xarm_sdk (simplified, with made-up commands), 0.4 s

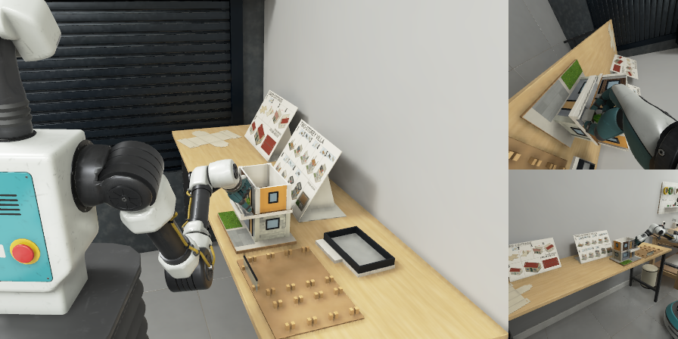R 562 -365 145, 18 -53 -83, 95 32 0, 11, tips 15 30 124, 15 67 124, 7 45 64, -10 42 58, -22 41 52. Base. Camera -679 -411 788, 92 2 -38, 2 -100 0
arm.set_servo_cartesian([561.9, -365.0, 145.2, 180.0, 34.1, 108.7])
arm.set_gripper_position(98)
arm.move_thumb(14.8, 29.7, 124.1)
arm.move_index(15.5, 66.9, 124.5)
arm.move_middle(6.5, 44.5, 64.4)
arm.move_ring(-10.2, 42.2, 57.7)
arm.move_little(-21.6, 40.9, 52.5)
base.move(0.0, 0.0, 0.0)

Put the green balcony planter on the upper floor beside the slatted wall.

arm.set_servo_cartesian([561.8, -365.0, 145.2, 180.0, 34.1, 108.7])
arm.set_gripper_position(154)
arm.move_thumb(14.7, 25.4, 124.2)
arm.move_index(15.3, 71.3, 124.5)
arm.move_middle(6.5, 44.6, 64.4)
arm.move_ring(-10.5, 41.7, 57.4)
arm.move_little(-21.2, 40.9, 52.4)
base.move(0.0, -0.1, 0.0)
